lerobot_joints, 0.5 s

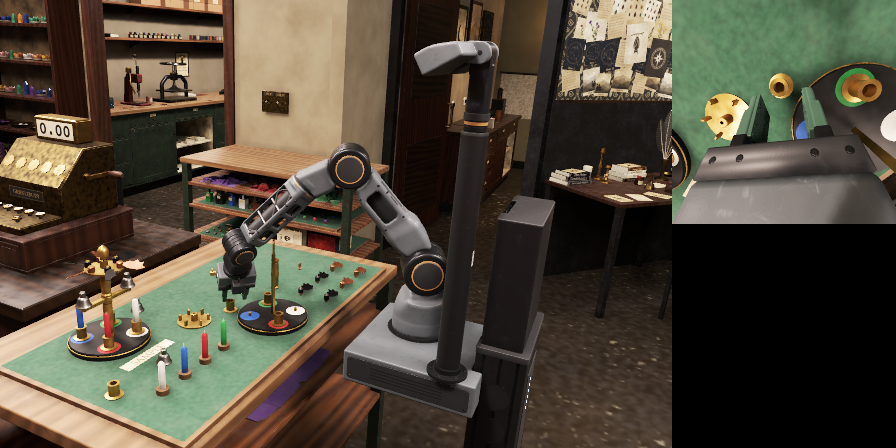R joints -25 32 104 -44 42 102, 542 127 76, 35 -35 -87, -70 -71 0, 43. Torso joints 526. Base. Camera -301 1276 731, 41 -86 -30, -90 -44 4
{"j1.pos": -24.8, "j2.pos": 32.2, "j3.pos": 103.7, "j4.pos": -43.9, "j5.pos": 41.8, "j6.pos": 102.0, "grip.pos": 45, "t1.pos": 525.7, "forward.pos": 0.0, "left.pos": 0.0, "turn_left.pos": 0.0}

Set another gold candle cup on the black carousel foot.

{"j1.pos": -23.6, "j2.pos": 34.3, "j3.pos": 101.7, "j4.pos": -44.6, "j5.pos": 41.0, "j6.pos": 101.7, "grip.pos": 45, "t1.pos": 525.7, "forward.pos": 0.0, "left.pos": 0.0, "turn_left.pos": 0.0}
